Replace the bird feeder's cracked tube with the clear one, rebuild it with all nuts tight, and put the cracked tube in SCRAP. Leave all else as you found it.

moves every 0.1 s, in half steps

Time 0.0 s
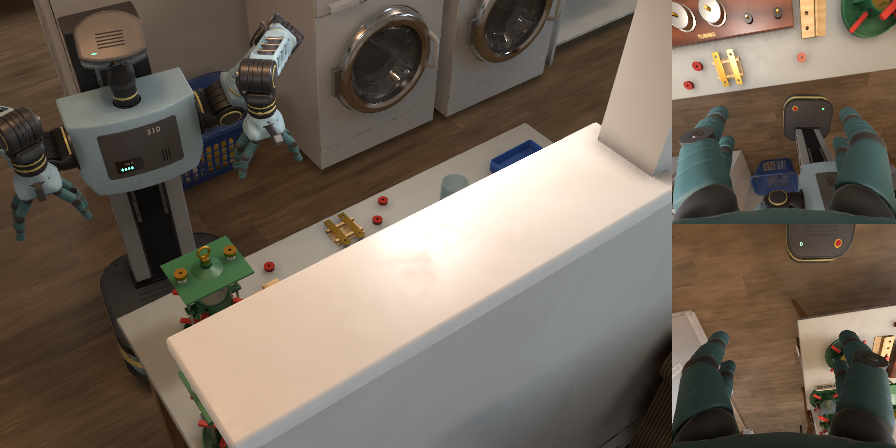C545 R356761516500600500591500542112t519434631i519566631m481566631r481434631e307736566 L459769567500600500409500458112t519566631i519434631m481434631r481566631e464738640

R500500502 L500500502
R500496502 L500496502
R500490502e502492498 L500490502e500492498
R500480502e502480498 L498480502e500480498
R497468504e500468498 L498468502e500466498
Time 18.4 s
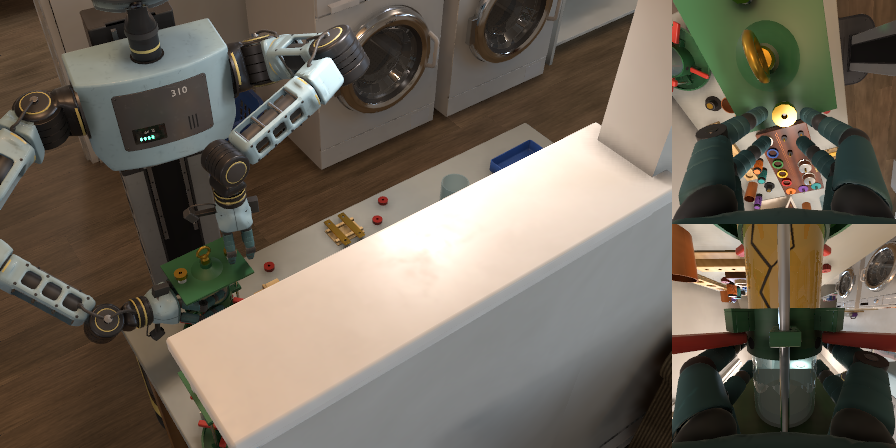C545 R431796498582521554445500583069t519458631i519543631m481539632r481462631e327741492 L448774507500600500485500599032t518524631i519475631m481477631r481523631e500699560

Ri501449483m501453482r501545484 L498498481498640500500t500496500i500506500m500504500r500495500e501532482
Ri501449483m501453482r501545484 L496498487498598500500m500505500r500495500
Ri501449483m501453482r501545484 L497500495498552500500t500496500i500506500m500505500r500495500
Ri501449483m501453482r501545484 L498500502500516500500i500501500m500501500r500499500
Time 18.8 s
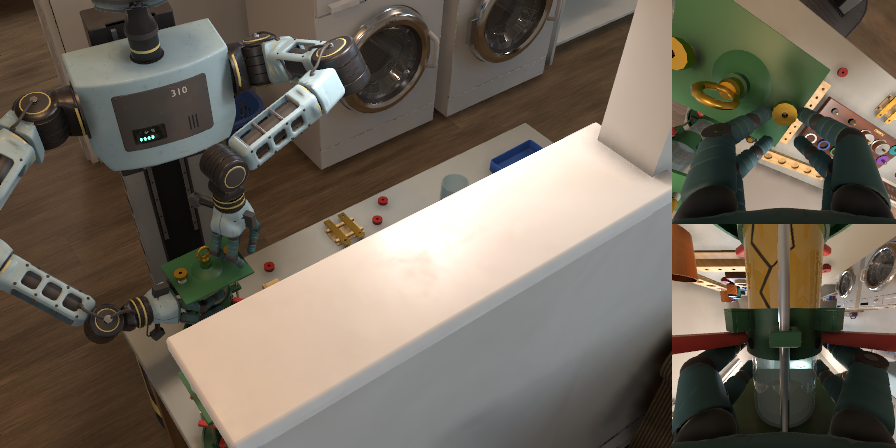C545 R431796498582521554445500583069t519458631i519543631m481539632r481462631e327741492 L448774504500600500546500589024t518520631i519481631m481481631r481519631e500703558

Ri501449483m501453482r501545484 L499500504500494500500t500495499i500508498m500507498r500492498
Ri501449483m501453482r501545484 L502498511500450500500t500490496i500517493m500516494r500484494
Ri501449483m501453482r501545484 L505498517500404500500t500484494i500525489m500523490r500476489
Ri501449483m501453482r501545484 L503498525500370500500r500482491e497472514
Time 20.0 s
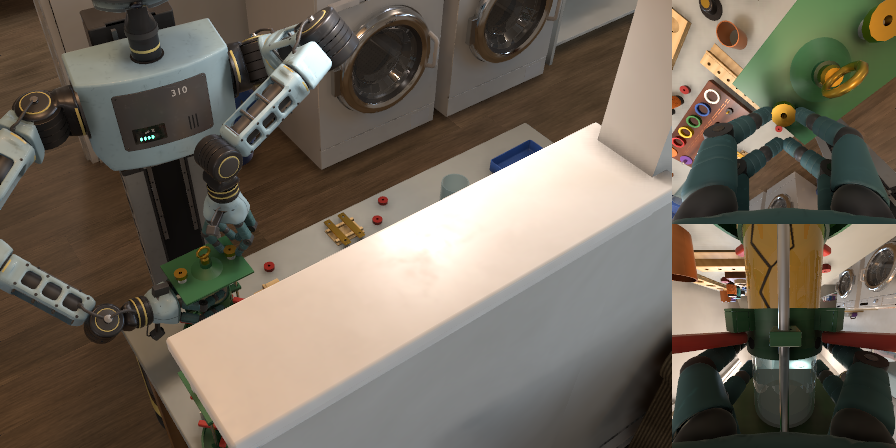C545 R431796498582521554445500583069t519458631i519543631m481538631r481462631e327741492 L444774511500600500401500512019t518517630i519482631m481493628r481506627e493689562

Ri502449482m502453482r502545483 L491498502500456500500t500501500i500499500m500499500r500501500
Ri502449482m502453482r502546483 L506498503500532500500t500503500i500497500m500497500r500503500
Ri502449482m502453482r502546483 L516498501500592500500t500505500i500496500m500495500r500505500
Ri502449482m502453482r502546483 L521500498500630500500t500507500i500495499m500489502r500512502e535536499
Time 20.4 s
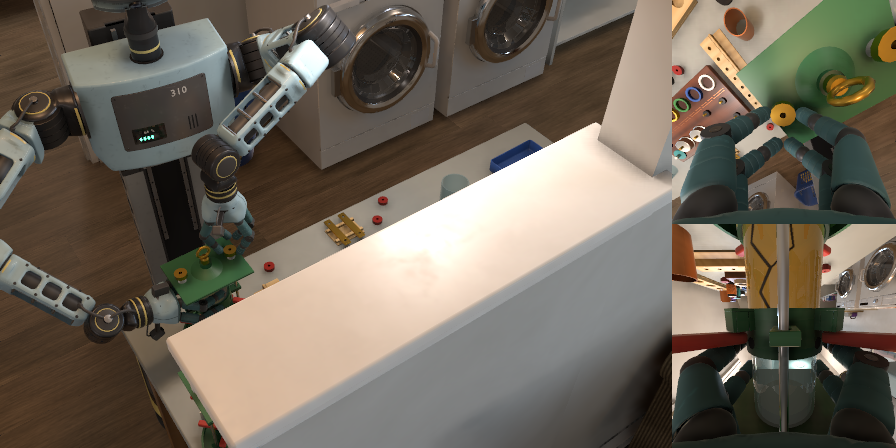C545 R431796498581521554445500583069t519458631i519543631m481538631r481462631e327741492 L444774511500600500401500513026t518520631i519479631m481490628r481509628e494690562

Ri502449482m502453482r502545483 L522500492500644500500t500503501i500497500m500488503r500513503e531538496
Ri502449482m502453482r502545483 L520500490500646500500m500490503r500511503e527538495
Ri502449482m502453482r502545483 L517500485500646500500m500493502r500507502e524540492
Ri502449482m502453482r502546483 L512500482500648500500r500504501e518538489
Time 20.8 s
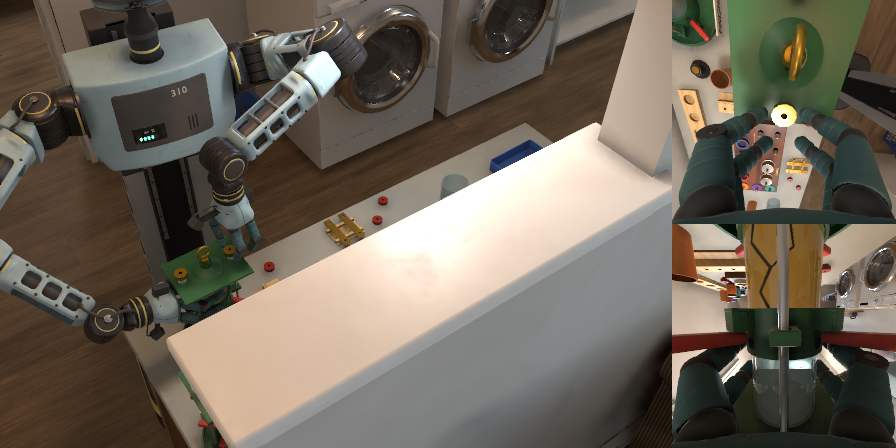C545 R431796498581521554445500583069t519458631i519543631m481538631r481462631e327741492 L447774508500600500444500583032t518524632i519476631m481479631r481521631e499696561

Ri502449482m502453482r502546483 L506498481500648500500r500503500e511536486
Ri502449482m502453482r502545483 L502498480500648500500r500502500e505534483
Ri502449482m502453482r502545483 L498498481498640500500t500494500i500506500m500505500r500495500e501530482
Ri502449482m502453482r502545483 L496500487498598500500r500495500
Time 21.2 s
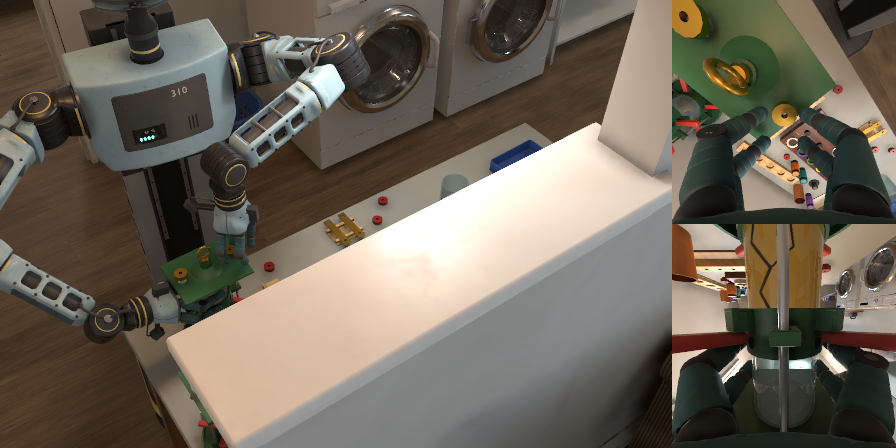C545 R431796498581521554445500583069t519458631i519543631m481538631r481462631e327741492 L448774505500600500527500596030t518522632i519476631m481478631r481523631e500702558

Ri502449483m502453482r502545484 Li500506499m500505500
Ri502449483m502453482r502545484 L500500500500516500500t500497499i500503499m500502499
Ri502449482m502453482r502546483 L500500502500494500500t500491496i500511496m500510496r500490496
Ri502449482m502453482r502546483 L502498509500452500500t500486494i500519492m500518492r500482493
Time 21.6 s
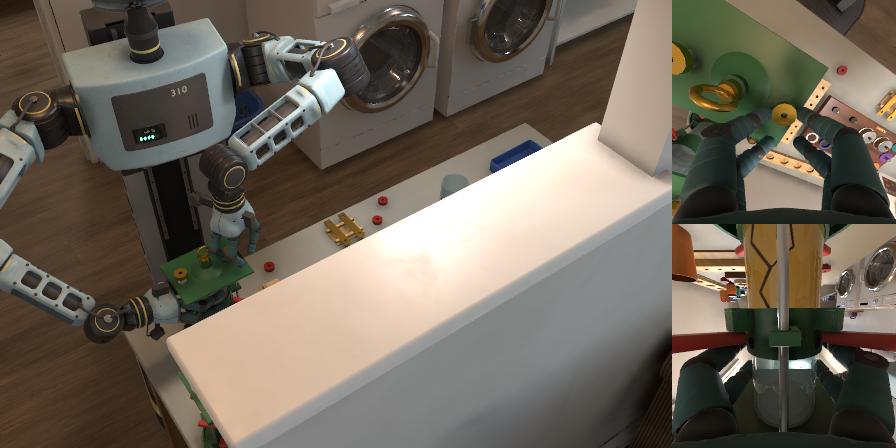C545 R431796498581521554445500583069t519458631i519543631m481538631r481462631e327741492 L448774504500600500547500588022t518519631i519481631m481484630r481517630e500703558

Ri502449482m502453482r502546483 L503498517500404500500t500484493i500523490m500520491r500480491
Ri502449482m502453482r502545483 L502498523500370500500t500483493i500523490m500515493r500485493e497472516
Ri502449482m502453482r502545483 L499498526500356500500m500509496r500491496e493464517
Ri502449483m502453482r502545484 L493496525500354500500t500484494i500522491e489462514
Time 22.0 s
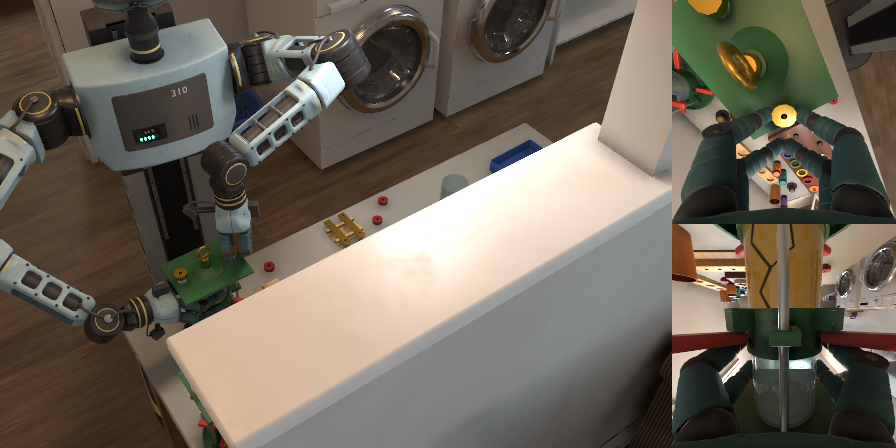C545 R431796498581521554445500583069t519458631i519543631m481538631r481462631e327741492 L448774507500600500485500599019t518518630i519482630m481495626r481506626e500699560

Ri502449483m502453482r502546484 L489496524500352500500e486464511
Ri502449482m502453482r502546483 L484496521500352500500t500485495i500521492m500507497r500492497e478464508
Ri502449482m502453482r502546483 L481496517500352500500t501486495i500520492m500506497r500494497e473464505
Ri502449483m502453482r502545484 L479498512500352500500t501488496i500519493m500505498r500495498e467464502
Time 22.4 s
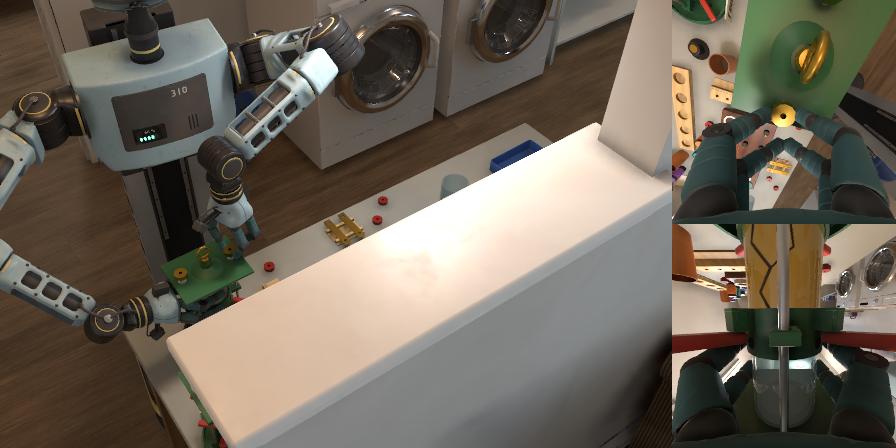C545 R431796498581521554445500583069t519458631i519543631m481538631r481462631e327741492 L446774510500600500415500552019t518517630i519482631m481494626r481506627e496693561

Ri502449483m502453482r502545484 L478498508500360500500t501490497i500516494m500502500r500498499e465466499
Ri502449483m502453482r502546484 L485498505498400500500t500492498i500513496m500499501r500501501e474476499
Ri502449482m502453482r502546483 Lt500493498i500511496m500498501r500503501e486488499
Ri502449482m502453482r502546483 Lt500494498i500508497m500496501r500504501
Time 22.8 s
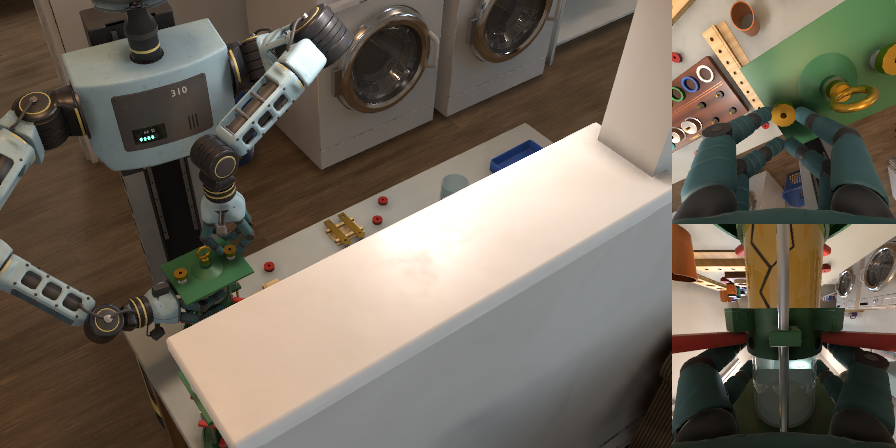C545 R431796498581521554445500583069t519458631i519543631m481538631r481462631e327741492 L443774511500600500400500491020t518517631i519481631m481493627r481508628e491688562

Rt499533493i502449483m502453482r502546484 L499498504500496502500t500496499i500507498m500494502r500505502
Ri502449483m502453482r502545484 Lt500497499i500505499m500494502r500506502
Ri502449483m502453482r502546484 Lt500496499i500507498m500497501r500503501
Ri502449483m502453482r502545484 Lt500498499i500504499m500501500r500500499
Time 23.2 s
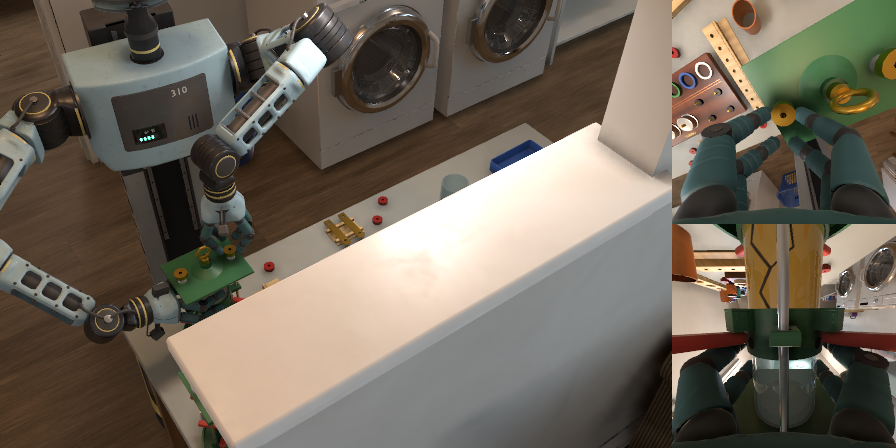C545 R431796498581521554445500583069t519458631i519543631m481538631r481462631e327741492 L443774511500600500401500489021t518518631i519480631m481487629r481513629e492688562

Ri502449483m502453482r502545484 L502498502500502500500t500499500i500501500m500503499r500497499
Ri502449483m502453482r502545484 L506500503500528500500t500502500i500498500m500500499r500500499
Ri502449483m502453482r502546484 L512500502500574500500t500504500i500496500m500497500r500503500
Ri502449483m502453482r502546484 L518500499500614500500t500506500i500494500m500491501r500508501e531532498
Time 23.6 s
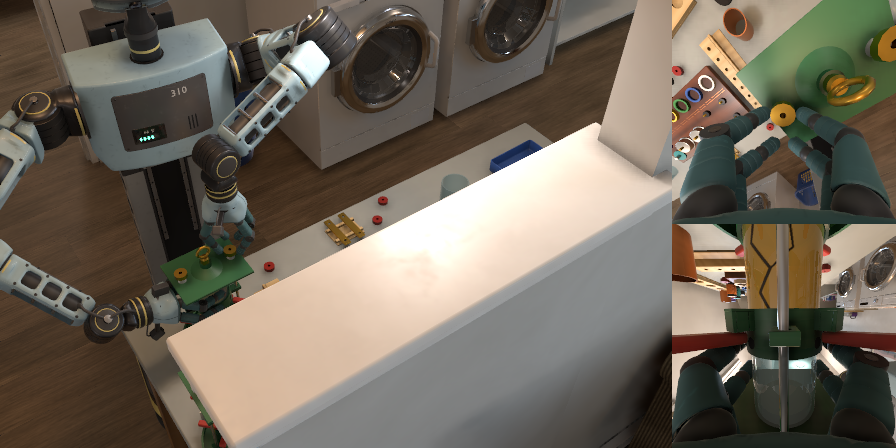C545 R431796498581521554445500583069t519458631i519543631m481538631r481462631e327741492 L444774511500600500401500513027t518521631i519478631m481487629r481514629e493690562

Ri502449483m502453482r502546484 L521500496500638500500i500494500m500490502r500509502e531534498
Ri502449483m502453482r502545484 L520500492498646500500t500502500i500499500m500491502r500508502
Ri502449483m502453482r502545484 L519498487498648500500
Ri502449483m502453482r502546484 L516498483498648500500m500496501r500504501
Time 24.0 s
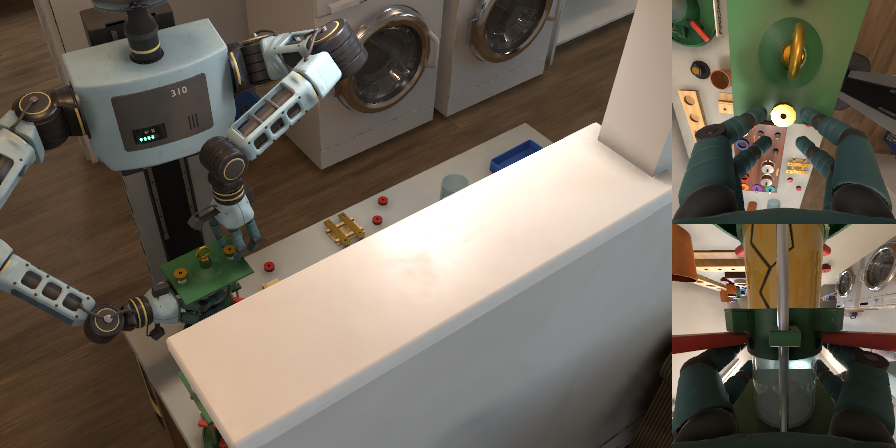C545 R431796498581521554445500583069t519458631i519543631m481538631r481462631e327741492 L447774508500600500445500583033t518524631i519475631m481478631r481522631e498696561

Ri502449483m502453482r502546484 L510500481500646500500e511536486
Ri502449483m502453482r502545484 L504500480500646500500e503532482
Ri502449483m502453482r502545484 L498500479500646500500e499528482
Ri502449483m502453482r502546484 L495498483498622500500t500494500i500506500m500505500r500495500
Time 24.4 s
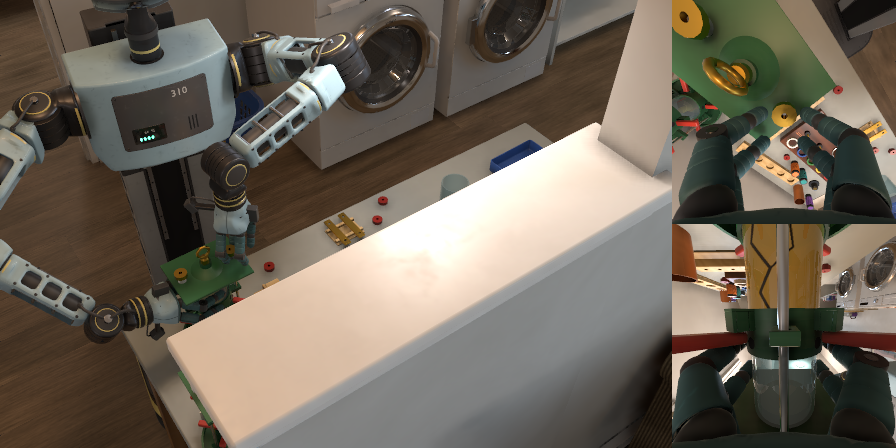C545 R431796498581521554445500583069t519458631i519543631m481538631r481462631e327741492 L448774505499600500527500596032t518524631i519476631m481476631r481524631e500702559

Ri502449483m502453482r502546484 L498500491498576500500
Ri502449483m502453482r502545484 Lt500494500i500506500
Ri502449483m502453482r502545484 Lt500498499i500503499
Ri502450483m502453482r502546484 L501498506500474500500t500494497i500509496m500508497r500492497
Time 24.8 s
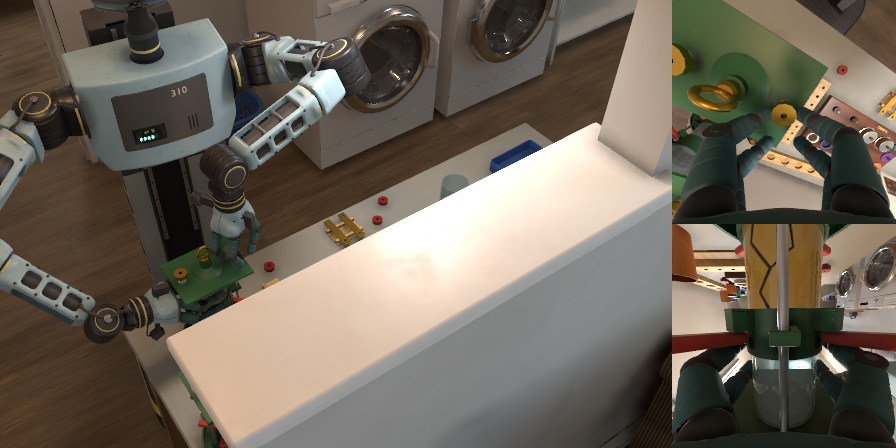C545 R431796498581521554445500583069t519458631i519543631m481538631r481462631e327741492 L448774504500600500548500588022t518519631i519481631m481481631r481519631e500703558

Ri502450483m502453482r502546484 L504498513500426500500t500488495i500518492m500517493r500483493
Ri502449483m502453482r502545484 L504498521500384500500t500485494i500523490m500521491r500479491e498476512
Ri502449483m502453482r502545484 L501496527500360500500e495468515
Ri502449483m502453482r502545484 L495496526500354500500t500484494i500523490e490466512
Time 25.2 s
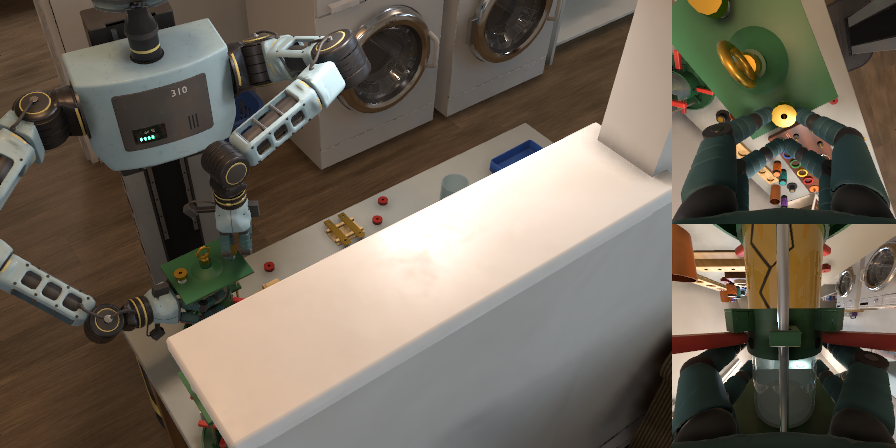C545 R431796498582521554445500583069t519458631i519543631m481538631r481462631e327741492 L448774507500600500485500599018t518517630i519483630m481494626r481506626e500700560

Ri502449483m502453482r502546484 L491496525500352500500e486466511
Ri502449483m502453482r502546484 L488496522500352500500r500491496e482466509
Ri502449483m502453482r502546484 L482496519500352500500t500486495i500522491m500508497e477464506
Ri502449483m502453482r502546484 L479496514500354500500i500521491r500492497e471464503
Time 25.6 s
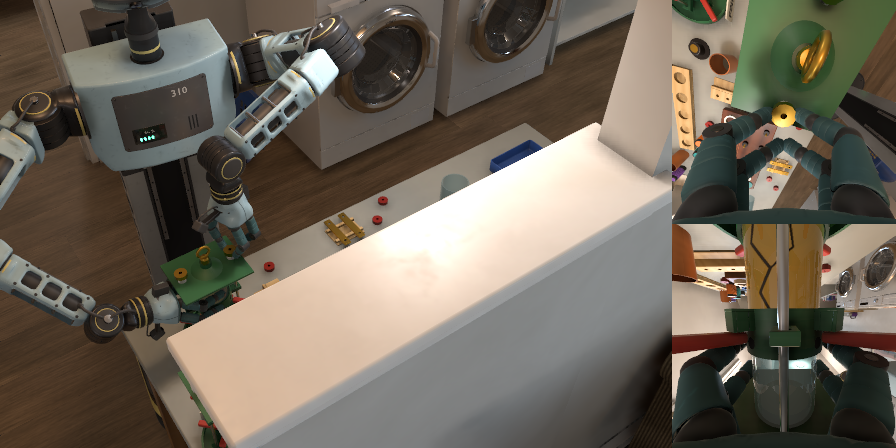C545 R431796498581521554445500583069t519458631i519543631m481538631r481462631e327741492 L446774510500600500415500552018t518517630i519482631m481494626r481506626e497694561

Ri502449483m502453482r502546484 L478498510500354502500t500487496i500520492m500507497r500494497e465462501
Ri502449483m502453482r502545484 L480498506500378502500t500493498i500511496m500503498r500497498
Ri502449483m502453482r502546484 L487496504500424500500t500500499i500501500m500500499r500500499
Ri502450483m502453482r502546484 L499498504500494500500t500502500i500498500m500498500r500502500
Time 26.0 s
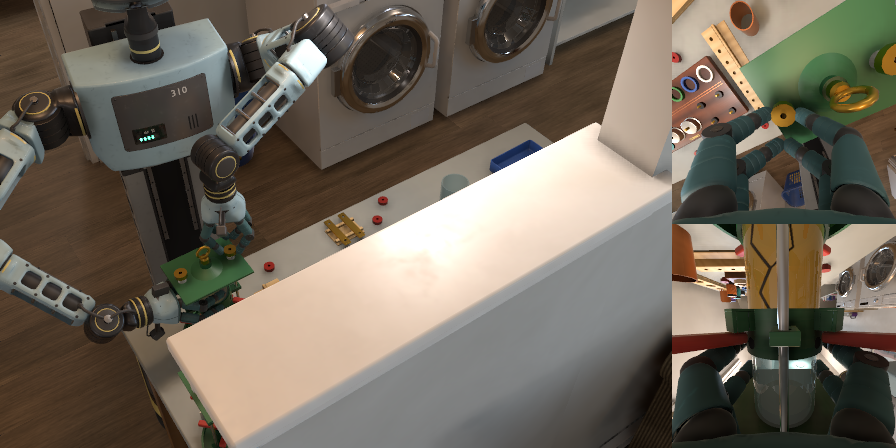C545 R431796498582521554445500583069t519458631i519543631m481538631r481462631e327741492 L443774510500600500400500491021t518518630i519481631m481493627r481507626e492688562

Ri502450483m502453482r502546484 L511498504500564500500t500504500i500496500m500496500r500504500
Ri502450483m502453482r502546484 L520498502500614500500t500506500i500495500m500491502r500509502e535532501
Ri502450483m502453482r502546484 L523498496500638500500i500495499m500488503r500512503e535538499
Ri502450483m502453482r502546484 L520500490500646500500t501503500i500498500m500488503r500512503e530540494
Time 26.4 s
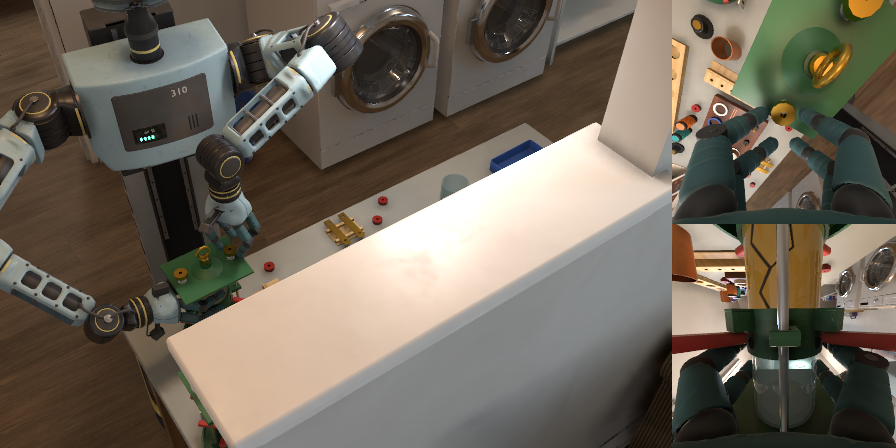C545 R431796498582521554445500583069t519458631i519543631m481538631r481462631e327741492 L446774510500600500414500552032t518523630i519476631m481484629r481516629e496692562

Ri502450483m502453482r502546484 L517500485500648500500m500491503r500509503e526540493
Ri502450483m502453482r502546484 L514500482500648500500e520538490
Ri502450483m502453482r502546484 L510500481500648500500m500497501r500503501e514536489
Ri502450483m502453482r502546484 L504500480500648500500e509534485
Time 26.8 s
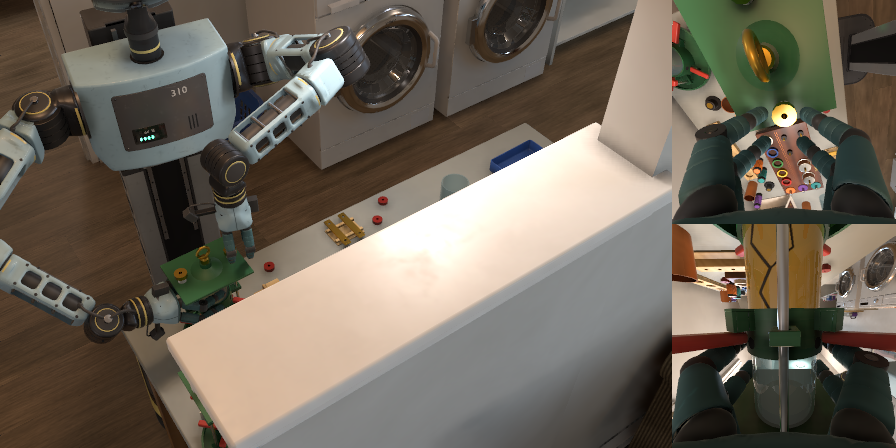C545 R431796498582521554445500583069t519458631i519543631m481538631r481462631e327741492 L448774507500600500485500599032t519524630i519476631m481477631r481523631e500699560

Ri502450483m502453482r502546484 L500500480500648500500m500498500e503534482
Ri502450483m502453482r502546484 L497498485500620500500t500496500i500505500m500504500r500496500e499526484
Ri502450483m502453482r502546484 L498498491500574500500
Ri502450483m502453482r502546484 Li500505500r500496500
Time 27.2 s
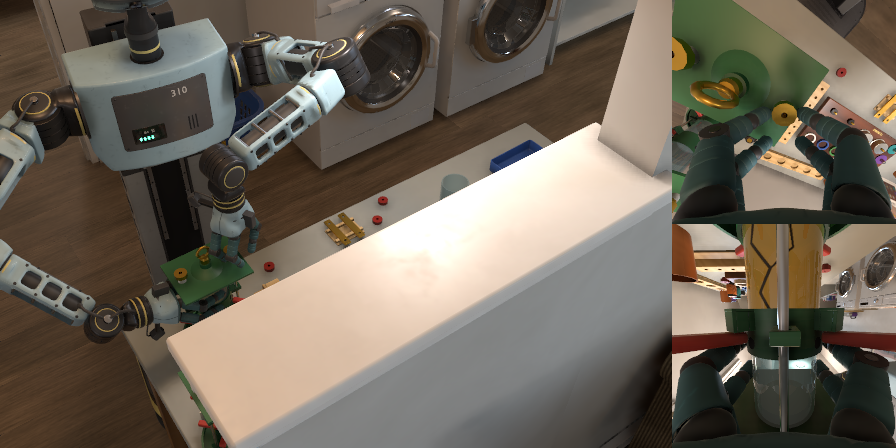C545 R431796498582521554445500583069t519458631i519543631m481538631r481462631e327741492 L448774504500600501546499589025t519521630i519479631m481480631r481520631e500703558

Ri502450483m502453482r502546484 Lt500496500i500504500m500504500r500496500
Ri502450483m502453482r502546484 L501500506498474500500t500498500i500504499m500504499r500496499
Ri502450483m502453482r502546484 L503500515498426500500t500493498i500513496m500512496r500488496
Ri502450483m502453482r502546484 L504498521498384500500t500487495i500521491m500520492r500481492e501478515
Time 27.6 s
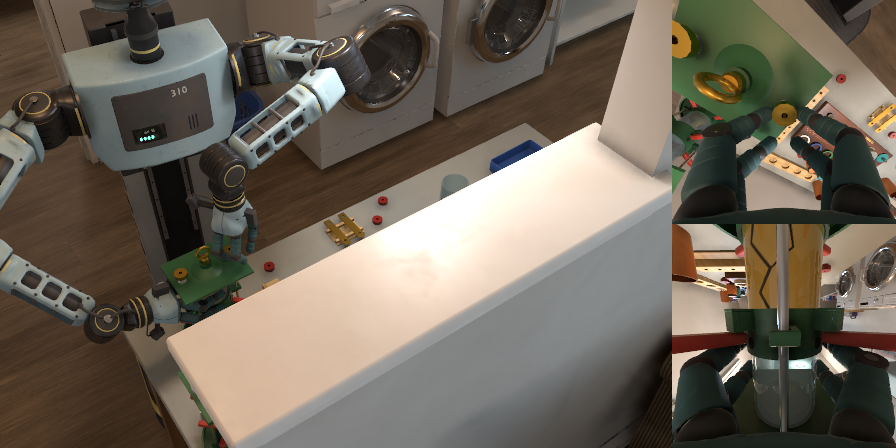C545 R431796498582521554445500583069t519458631i519543631m481538631r481462631e327741492 L448774505500600500526500597021t519519630i519482631m481487629r481512629e500703558

Ri502450483m502453482r502546484 L501498527500362502500t500486494i500523490m500519491r500481491e497470516
Ri502450483m502453482r502546484 L497498528500354502500t500484494i500524489m500515493r500485493e491466515
Ri502450483m502453482r502546484 L491498525500352500500m500511495r500489495e486464511
Ri502450483m502453482r502546484 L485498524500352500500e480466506
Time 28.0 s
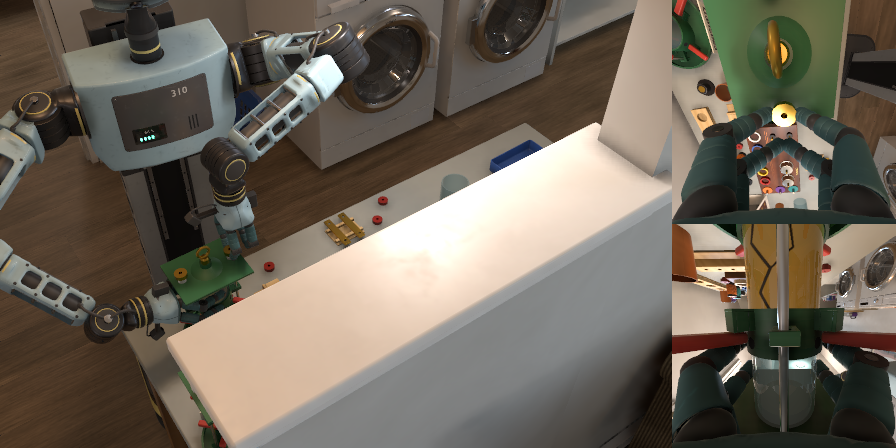C545 R431796498582521554445500583069t519458631i519543631m481538631r481462631e327741492 L447774509500600500444500583019t519518630i519483631m481494627r481506626e499697561

Ri502450483m502453482r502546484 L482498519500352500500e475466503
Ri502450483m502453482r502546484 L479498514500354502500e471464503
Ri502450483m502453482r502546484 L478498510500354502500e465464499
Ri502450483m502453482r502546484 L480498506500380500500t500493498i500512496m500505498r500495498
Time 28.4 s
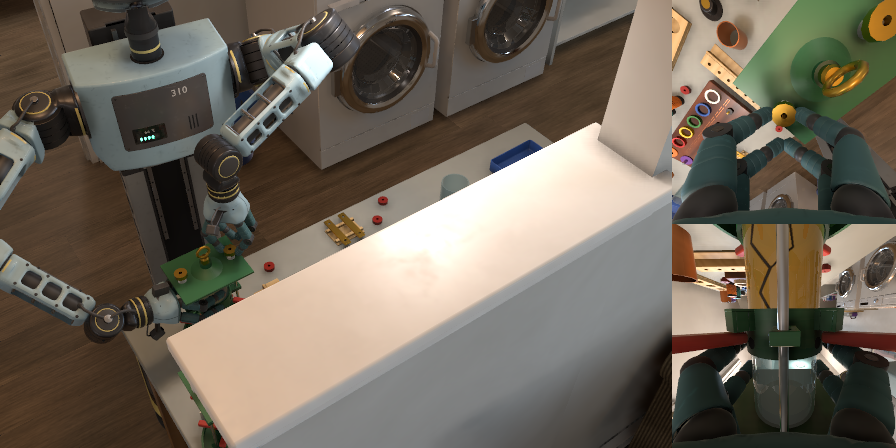C545 R431796498582521554445500583069t519458631i519543631m481538631r481462631e327741492 L444774511500600500401500512019t519518630i519482631m481494627r481506627e494691562

Ri502450483m502453482r502546484 L487498504500426500500t500499500i500499500m500500499r500500499
Ri502450483m502453482r502546484 L497498504500494500500t500502500i500498500m500498500r500502500
Ri502450483m502453482r502546484 L510498502500564500500t500504500i500496500m500496500r500504500
Ri502450483m502453482r502546484 L518498499500614500500t500505499m500496500r500504500e533532500
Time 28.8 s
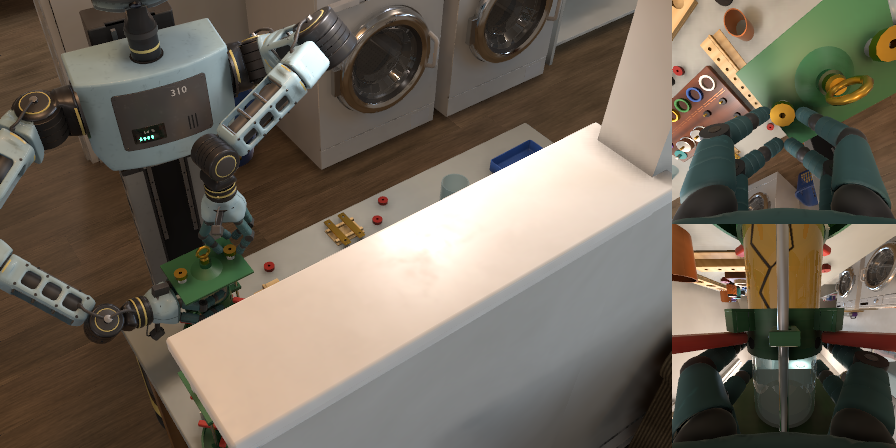C545 R431796498582521554445500583069t519458631i519543631m481538631r481462631e327741492 L444774511500600500401500513026t519521630i519478631m481491627r481509627e493690561

Ri502450483m502453482r502546484 L523500496500638500500t500502499i500498499e535538499
Ri502450483m502453482r502546484 L522500492500644500500t500501500i500499500m500491502r500509502e529538495
Ri502450483m502453482r502546484 L519500487500646500500t500501501i500499500m500489503r500511503e526540493
Ri502450483m502453482r502546484 L516500483500648500500m500489503r500510503e518538489
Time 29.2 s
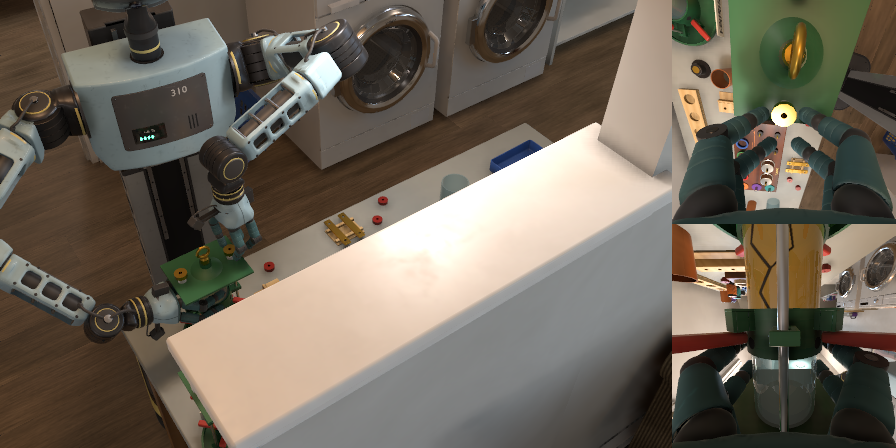C545 R431796498582521554445500583069t519458631i519543631m481538631r481462631e327741492 L447774508500600500444500583030t519523630i519477631m481483629r481518629e499696561

Ri502450483m502453482r502546484 L510500481500648500500t500501501i500499500m500492502r500507502e513538486
Ri502450483m502453482r502546484 L504498480500648500500r500505502e507536485
Ri502450483m502453482r502546484 L498498479500648500500r500503501e501534482
Ri502450483m502453482r502546484 L497498483500622500500t500496501i500504501m500503501r500497501e499526484
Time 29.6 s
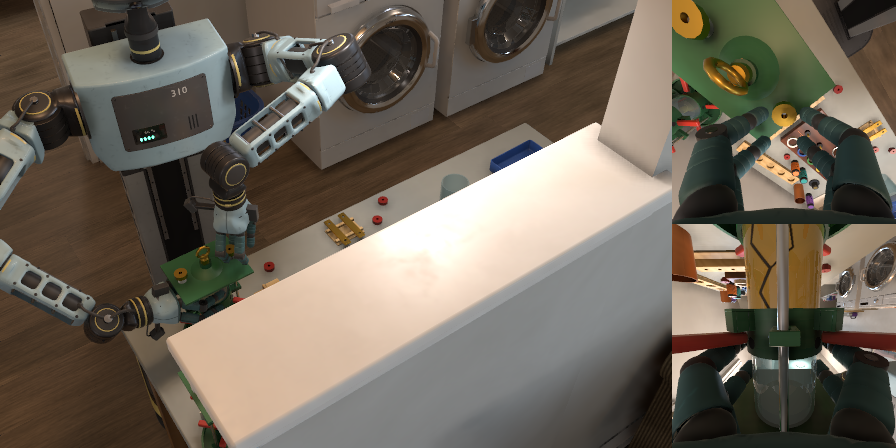C545 R431796498582521554445500583069t519458631i519543631m481538631r481462631e327741492 L448774505500600500527500596031t519524631i519476631m481477630r481523631e500702559

Ri502450483m502453482r502546484 L496500491500574500500t500496500i500504500
Ri502450483m502453482r502546484 L498500498t500495500i500505500m500504500r500495500
Ri502450483m502453482r502546484 Lt500498500i500502500m500501500r500498500
Ri502450483m502453482r502546484 L503498507498474500500t500495499i500508498m500507498r500493498
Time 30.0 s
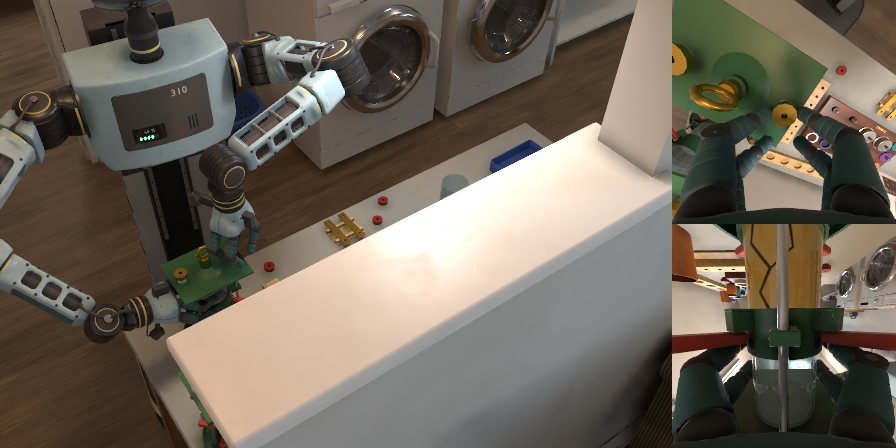C545 R431796498582521554445500583069t519458631i519543631m481538631r481462631e327741492 L447774504500600500547500588024t519520631i519480631m481480631r481519631e500704557

Ri502450483m502453482r502546484 L503498515498426500500t500490497i500514495m500514495r500487495
Ri502450483m502453482r502546484 L504498521500384500500m500512495e499478514
Ri502450483m502453482r502546484 L501498525500362500500t500491496i500513495m500509496r500491496e495470515
Ri502450483m502453482r502546484 L497498526500356500500t500490496i500514494m500505498r500494497e491466515
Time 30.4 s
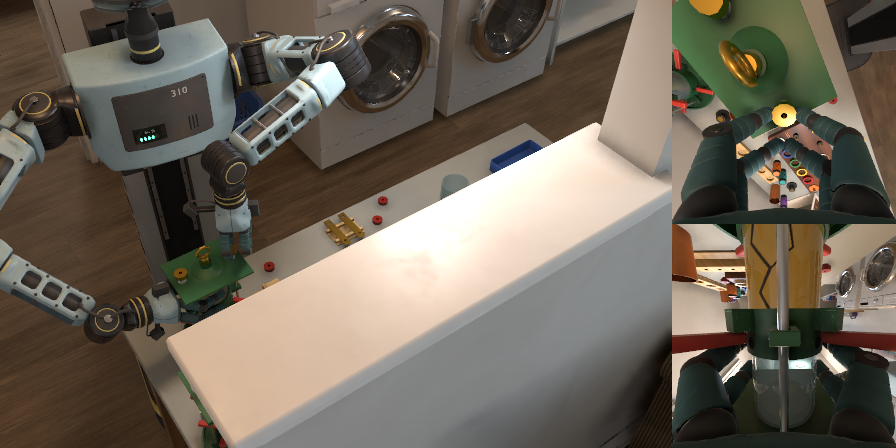C545 R431796498582521554445500583069t519458631i519543631m481538631r481462631e327741492 L448774507500600500485500599019t519518630i519482631m481492626r481507627e500701560

Ri502450483m502453482r502546484 L491498525500354500500i500516494m500504499e488466512
Ri502450483m502453482r502546484 L486498522500352500500t500488495i500519492m500507497r500493497e482466507
Ri502450483m502453482r502546484 L482498519500352500500t500486495i500522491m500509496r500491496e477466504
Ri502450483m502453482r502546484 L479498516500352500500t500487495e471464503
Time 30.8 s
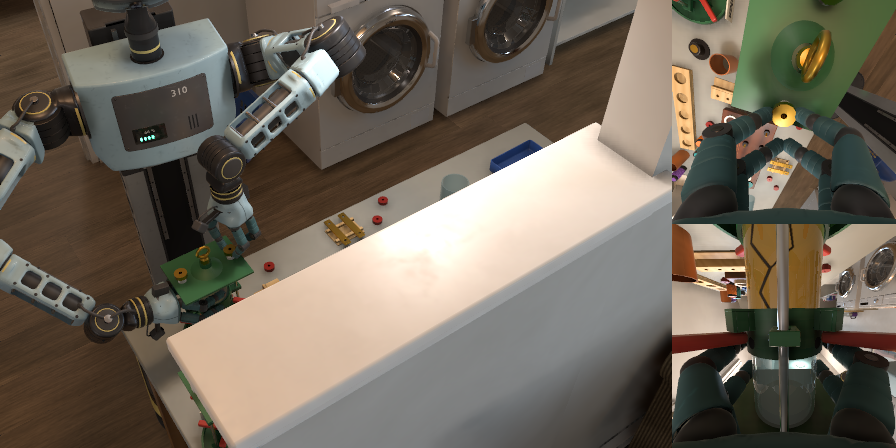C545 R431796498582521554445500583069t519458631i519543631m481538631r481462631e327741492 L446774510500600500415500552019t518517630i519482631m481494626r481506626e497694561

Ri502450483m502453482r502546484 L477496512500352502500t500485494i500524489m500510495r500490495e465464501
Ri502450483m502453482r502546484 L480496506500378502500t500486495i500523490m500510496r500490496
Ri502450483m502453482r502546484 L487496504500424500500
Ri502450483m502453482r502546484 Lt500487495i500522491m500508496r500492496
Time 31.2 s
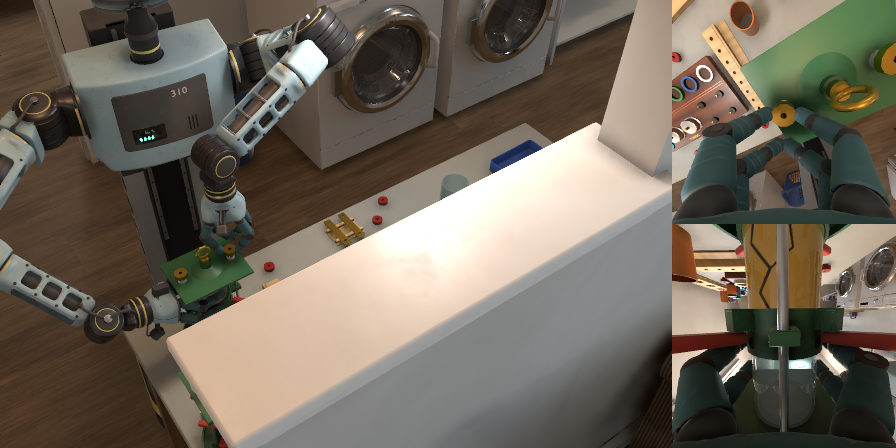C545 R431796498582521554445500583069t519458631i519543631m481538631r481462631e327741492 L443774511500600500400500491018t518517630i519482631m481494627r481505627e492689562

Ri502450483m502453482r502546484 Lt500488496i500519492m500506497r500494497
Ri502450483m502453482r502546484 Lt500494498i500512496m500499500r500501500
Ri502450483m502453482r502546484 Lt500497499i500506498m500494502r500506502
Ri502450483m502453482r502546484 Lt500497500m500494503
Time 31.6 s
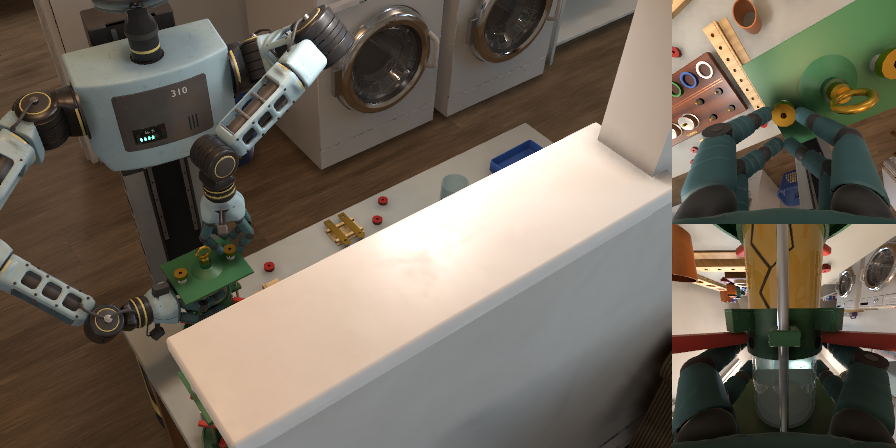C545 R431796498582521554445500583069t519458631i519543631m481538631r481462631e327741492 L443774511500600500401500489020t518518630i519481631m481491628r481508628e492689561

Ri502450483m502453482r502546484 Lm500495502r500505502
Ri502450483m502453482r502546484 Lt500495499i499509497m500499500r500501500
Ri502450483m502453482r502546484 L499498504
Ri502450483m502453482r502546484 Lt500496499i499508498m500499500r500501500
Ri502450483m502453482r502546484 Lt500497499i499507498
Ri502450483m502453482r502546484 Li499507498m500498501r500502501
Ri502450483m502453482r502546484 Li499507498
Ri502450483m502453482r502546484 Li499507498
Ri502450483m502453482r502546484 Lt500498499i499505498
Ri502450483m502453482r502546484 Lt500499500i500502500
Ri502450483m502453482r502546484 L501500504498508500500t500501500i500499500m500499500r500501500
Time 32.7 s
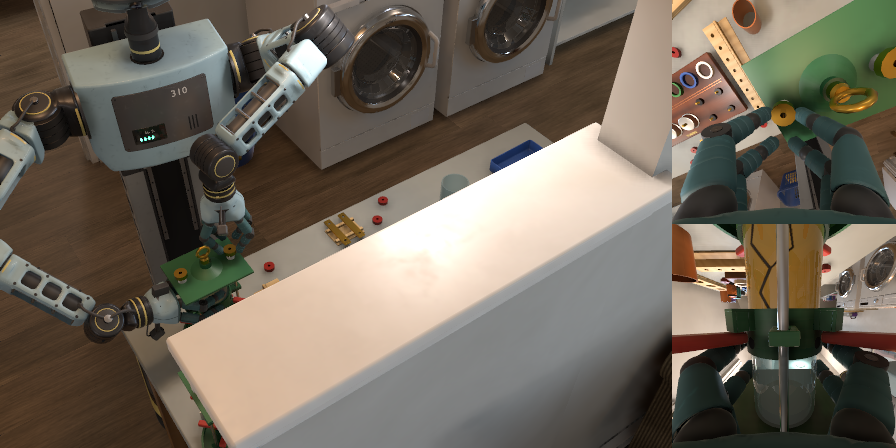C545 R431796498582521554445500583069t519458631i519543631m481538631r481462631e327741492 L443774511500600500401500489022t518518631i519480631m481487630r481513629e492689561

Ri502450483m502453482r502546484 L507500503498550500500t500503500i500497500m500497500r500503500
Ri502450483m502453482r502546484 L516500501500596500500t500505500i500495500m500495500r500505500
Ri502450483m502453482r502546484 L521500498500630500500t500505500i500495500m500492501r500508501e535538497
Ri502450483m502453482r502546484 L522500492500642500500m500493501r500508501e531538496
